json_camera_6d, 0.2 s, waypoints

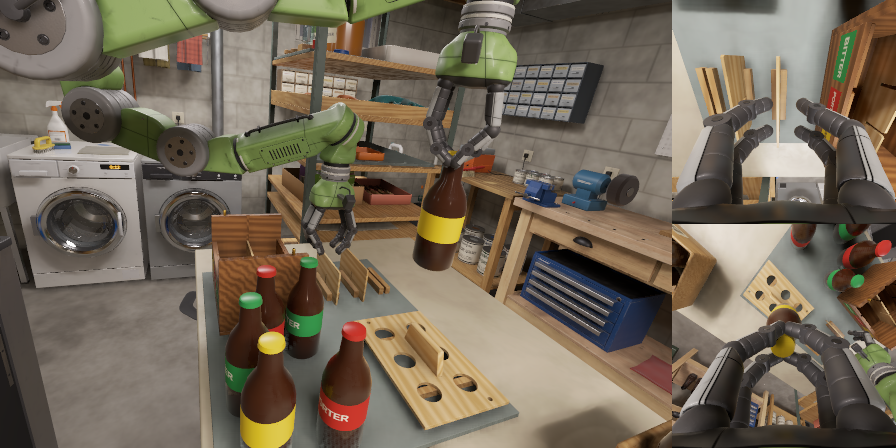R 164 -93 473, -11 93 35, -91 -23 34, 0, tips 20 -4 146, 18 7 146, -18 5 145, -18 -7 145. L -19 47 761, -11 94 32, -92 2 -38, 25, tips 19 21 147, 18 -21 147, -18 -21 147, -18 21 146. Base. Camera 431, 11 -93 -34
{"right": {"position": [0.164, -0.093, 0.473], "rotation": [-0.398, 0.278, -0.874, -0.911, -0.230, 0.342], "gripper": 0.000, "thumb": [0.020, -0.004, 0.146], "index": [0.018, 0.007, 0.146], "middle": [-0.018, 0.005, 0.145], "ring": [-0.018, -0.007, 0.145]}, "left": {"position": [-0.019, 0.047, 0.761], "rotation": [0.367, 0.335, -0.868, -0.924, 0.021, -0.382], "gripper": 0.025, "thumb": [0.019, 0.021, 0.147], "index": [0.018, -0.021, 0.147], "middle": [-0.018, -0.021, 0.147], "ring": [-0.018, 0.021, 0.146]}, "base": [0.000, 0.000, 0.000]}

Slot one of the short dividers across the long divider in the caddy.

{"right": {"position": [0.163, -0.095, 0.473], "rotation": [-0.398, 0.279, -0.874, -0.911, -0.230, 0.341], "gripper": 0.000, "thumb": [0.018, 0.012, 0.138], "index": [0.018, -0.014, 0.135], "middle": [-0.018, -0.014, 0.134], "ring": [-0.018, 0.012, 0.135]}, "left": {"position": [-0.012, 0.055, 0.767], "rotation": [0.364, 0.358, -0.860, -0.925, 0.034, -0.378], "gripper": 0.026, "thumb": [0.019, 0.021, 0.147], "index": [0.018, -0.021, 0.147], "middle": [-0.018, -0.021, 0.147], "ring": [-0.018, 0.021, 0.146]}, "base": [0.000, 0.000, 0.000]}
